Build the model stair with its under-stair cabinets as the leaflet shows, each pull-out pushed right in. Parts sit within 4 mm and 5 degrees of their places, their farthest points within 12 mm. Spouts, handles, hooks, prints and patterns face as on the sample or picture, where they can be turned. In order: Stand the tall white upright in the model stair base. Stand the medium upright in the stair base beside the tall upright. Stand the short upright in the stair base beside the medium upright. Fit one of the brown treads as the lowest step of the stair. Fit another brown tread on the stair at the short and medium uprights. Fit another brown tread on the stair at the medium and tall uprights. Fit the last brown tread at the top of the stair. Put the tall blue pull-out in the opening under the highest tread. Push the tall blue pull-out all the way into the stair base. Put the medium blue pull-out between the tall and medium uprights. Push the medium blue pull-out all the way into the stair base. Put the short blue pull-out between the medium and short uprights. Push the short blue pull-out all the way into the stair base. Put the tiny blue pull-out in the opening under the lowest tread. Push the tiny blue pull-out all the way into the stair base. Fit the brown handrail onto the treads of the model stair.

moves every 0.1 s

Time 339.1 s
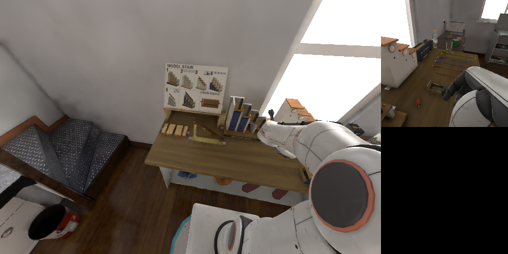C545 R618649362510587548598500478042t521523677i522611678m509562606r486557594l470555585e545534257

R500500500
hold
hold
R500500501
hold
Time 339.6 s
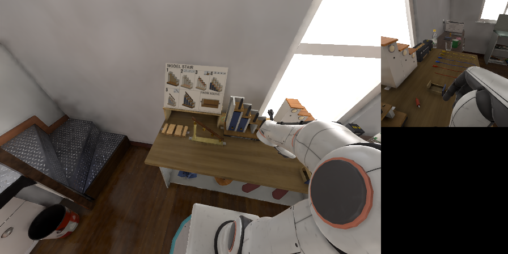C545 R618649362511587547598500478042t521523677i522611678m509562606r486557594l470555585e545534258

hold
hold
B498498500
B493490500
B486479500
B479468500
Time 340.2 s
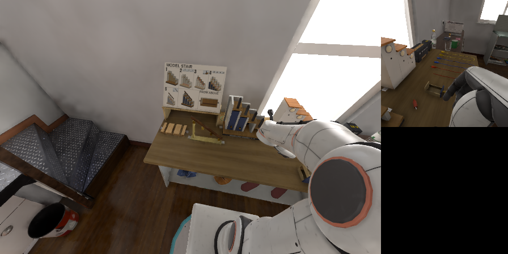C545 R618649362511588547597499478042t521523677i522611678m509562606r486557594l470555585e546534258

B472459500
B468453500
B466449500
B465448501
R500500500 B466449501
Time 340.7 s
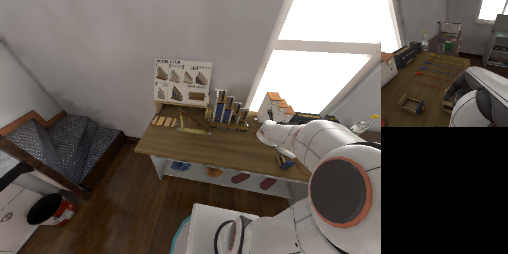C545 R618649363511588547597500478042t521523677i522611678m509562606r486557594l470555585e548534256

B469454500
B474460500
B479469500
B485478500
B493489500
